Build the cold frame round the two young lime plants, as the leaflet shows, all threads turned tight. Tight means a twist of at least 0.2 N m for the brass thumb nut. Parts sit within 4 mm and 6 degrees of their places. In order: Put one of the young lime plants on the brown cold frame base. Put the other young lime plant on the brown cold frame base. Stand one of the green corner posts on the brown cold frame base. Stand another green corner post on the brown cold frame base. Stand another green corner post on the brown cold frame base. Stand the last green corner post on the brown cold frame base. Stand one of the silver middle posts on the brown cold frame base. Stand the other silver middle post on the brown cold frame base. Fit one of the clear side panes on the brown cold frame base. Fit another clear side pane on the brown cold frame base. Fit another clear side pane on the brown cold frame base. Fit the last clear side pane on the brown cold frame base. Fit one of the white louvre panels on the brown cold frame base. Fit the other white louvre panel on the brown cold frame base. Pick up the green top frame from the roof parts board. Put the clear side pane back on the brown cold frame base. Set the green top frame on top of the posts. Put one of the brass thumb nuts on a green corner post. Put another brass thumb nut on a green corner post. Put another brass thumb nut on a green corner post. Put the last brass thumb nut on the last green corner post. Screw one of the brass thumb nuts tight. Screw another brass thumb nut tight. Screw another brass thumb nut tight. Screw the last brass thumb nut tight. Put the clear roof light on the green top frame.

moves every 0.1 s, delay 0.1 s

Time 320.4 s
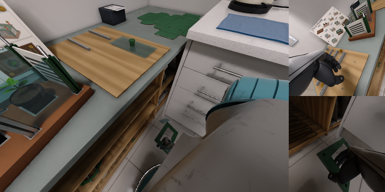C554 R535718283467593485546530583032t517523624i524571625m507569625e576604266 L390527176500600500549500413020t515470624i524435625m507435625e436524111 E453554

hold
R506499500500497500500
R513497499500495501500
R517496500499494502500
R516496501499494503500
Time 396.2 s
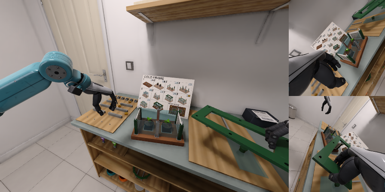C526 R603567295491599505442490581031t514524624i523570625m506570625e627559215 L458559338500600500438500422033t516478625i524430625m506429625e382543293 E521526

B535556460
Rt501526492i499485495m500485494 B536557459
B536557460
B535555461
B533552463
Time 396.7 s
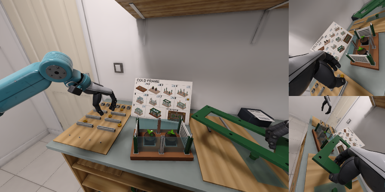C526 R603567295491599505442491581031t514524624i523569625m506570625e625559215 L458559338500600500438500422033t516478625i524430625m506429625e382543297 E521526

B531547466
B527542469
B523536474
Rt504527492i499486496 B518530479
B513522485
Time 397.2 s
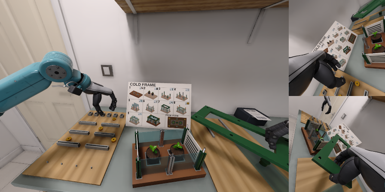C526 R603567295491599505442491581031t513523624i524569625m507570625e627559214 L458560338500600500438500422033t516478625i524430625m506429625e382543292 E521526

B507513491
hold
hold
hold
hold
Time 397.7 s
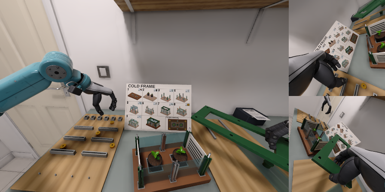C526 R603567295491599505442491581031t513523624i524569625m507570625e627559214 L458559338500600500438500422033t516478625i524430625m506429625e382543293 E521526

Rt505527492
hold
hold
E498503
E486520
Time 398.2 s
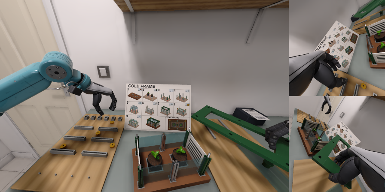C526 R603567295491599505442491581031t515523624i524569625m507570625e627559214 L458559338500600500438500422033t516478625i524430625m506429625e382543293 E521526

E467548
E450574
E445582
E455568
hold
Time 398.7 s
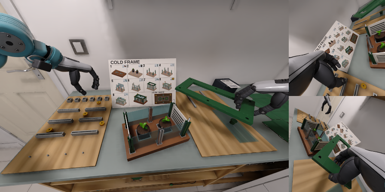C541 R590561314490599503429491570031t515523624i524569625m507570625e627553239 L439554331500600500453500412033t516478625i524430625m506429625e372537273 E511541

hold
hold
hold
hold
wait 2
R493499501501493500500
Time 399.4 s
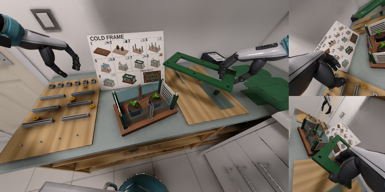C549 R581558324490599502423491563031t515523624i524569625m507570625e625550252 L430551326500600500461500408033t516478625i524430625m506429625e369534263 E506549

R485498502501487500500
R475499504500484500500
R467501504500484500500
R464502505501484500500
R464502505501483500500
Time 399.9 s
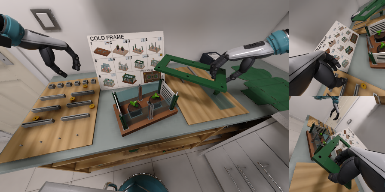C549 R572559325490600500411491545031t515523624i524569625m507569625e620551261 L430551326500600500461500408033t516478625i524430625m506429625e369534263 E506549

R464503505500481500500
R464502505500481500500
R464503505501483500500
R464503504501485500500
R464503504501486500500
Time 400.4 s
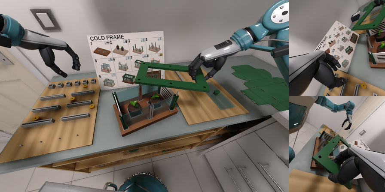C549 R553560328492600498401492515031t515523624i524569625m507569625e608552275 L430551326500600500461500408033t516478625i524430625m506429625e369534263 E506549

R463503505500486500500
R463504505500485500500
R465505505501483501500
R470505504501481500500
R476505503500481500500
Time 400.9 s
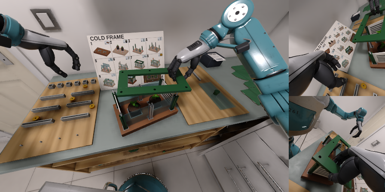C549 R534562330494600496401493487031t515523624i524569625m507569625e592551287 L430551326500600500461500408033t516478625i524430625m506429625e369534263 E506549

R483505502500484500500
R490505501500488500500
R496504501500493500500
hold
hold
